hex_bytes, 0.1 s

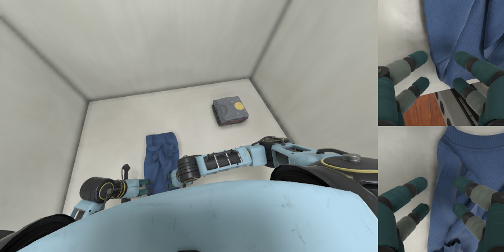R -47 630 70, -20 98 -4, -96 -21 -20, 29, tips 18 -23 131, 19 23 131, -19 23 131, -19 -23 131. L -200 629 38, 32 95 6, 93 -32 19, 29, tips 19 22 131, 19 -23 131, -19 -23 132, -19 23 131. Base. Camera 1480, 0 87 50, 100 0 0

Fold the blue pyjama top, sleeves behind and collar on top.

8027F88368227F97FFBD68008008008008008008008008008008008007FD80483582D7FA7FDBD8800800800800800800800800800800800800800800800
